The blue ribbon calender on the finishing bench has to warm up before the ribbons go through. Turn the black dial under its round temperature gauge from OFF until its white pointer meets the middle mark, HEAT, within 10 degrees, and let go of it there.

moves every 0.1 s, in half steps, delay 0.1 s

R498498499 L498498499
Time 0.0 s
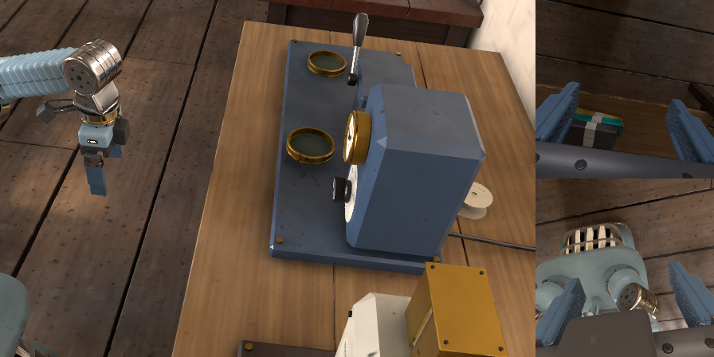C543 R409688343500600500493500400094e338665340 L442689442500600500507500600094e377670465

R498492499 L498492499
R498478499e503482499 L498478499e503482499
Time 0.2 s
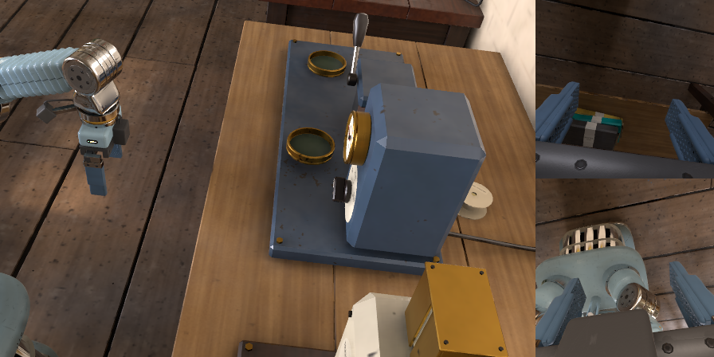C543 R409688343500600500493500400094e338665340 L442688442500600500507500600094e377670465

R498460499e501464498 L500460500e503464499
R497448501e501452498 L497448501e503452499
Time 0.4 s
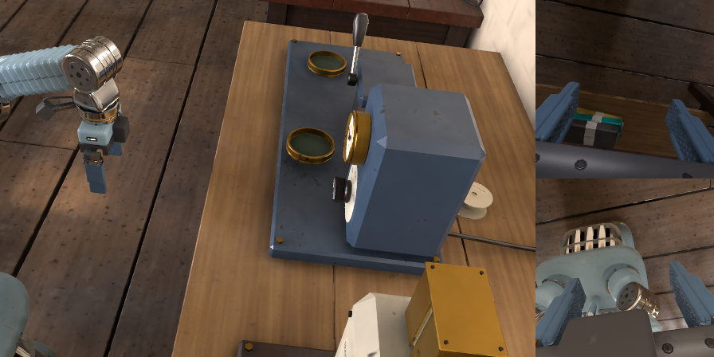C543 R409684343500600500493500400094e338662340 L442685442500600500507500600094e378667465

R499448502e503454497 L497446501e503454499
R500454500e502456501 L498452499e500456500
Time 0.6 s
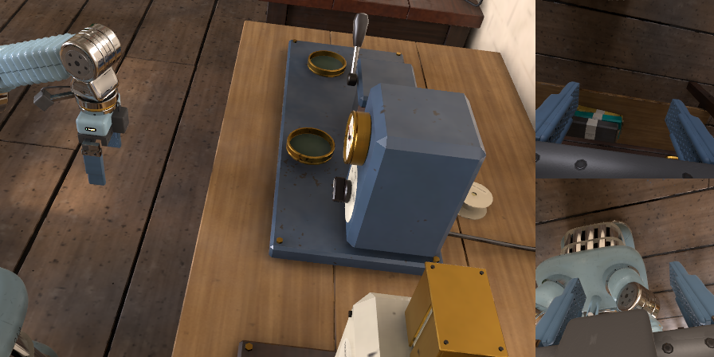C543 R409679343500600500493500400094e338657340 L442679442500600500507500600094e378662465

R498466499e497458503 L500466500e497458503
hold
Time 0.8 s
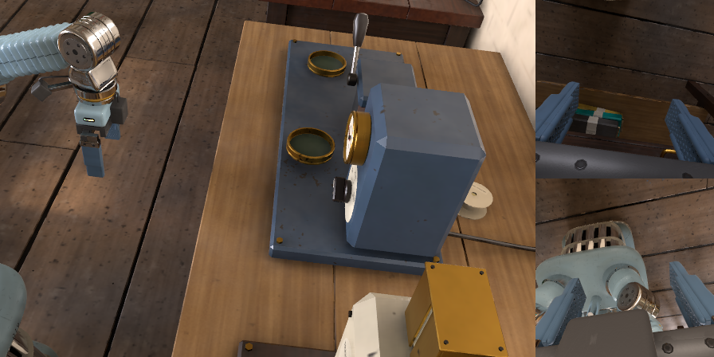C543 R409676343500600500493500400094e338652340 L443676442500600500507500600094e378658465

hold
L498498499
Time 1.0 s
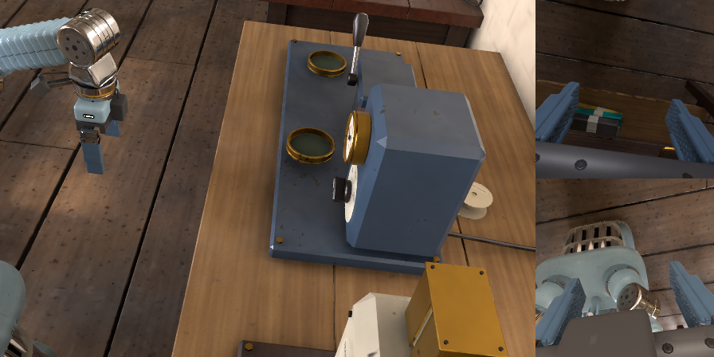C543 R409675343500600500493500400094e338651340 L443676442500600500507500600094e377656465

hold
hold
L507496498503504492460
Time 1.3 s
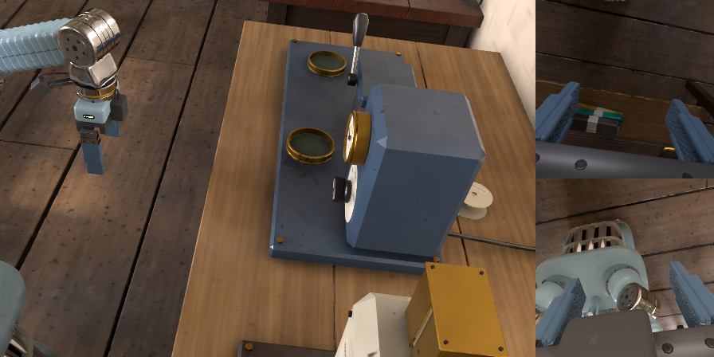C543 R409675343500600500493500400094e338652340 L442675442500600500507500600094e377657465

L518494498507508486460
L528490493512514479460
